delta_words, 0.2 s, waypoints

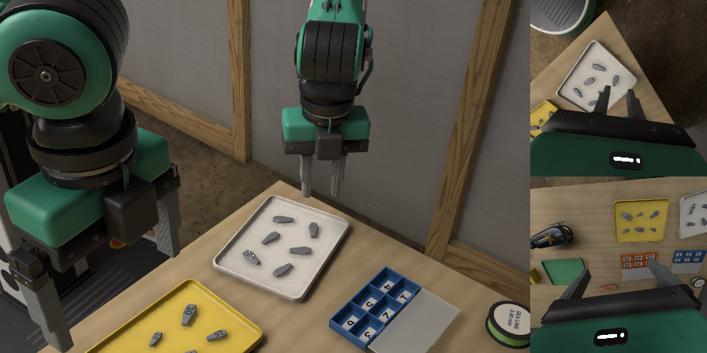R -120 349 320, 0 100 0, 57 0 82, 110. L 80 504 648, 0 100 0, 100 0 6, 30. Camera 588, 0 60 80, 100 0 0

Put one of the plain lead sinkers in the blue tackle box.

R away 1 L left 8 down 28 near 9 cw 5
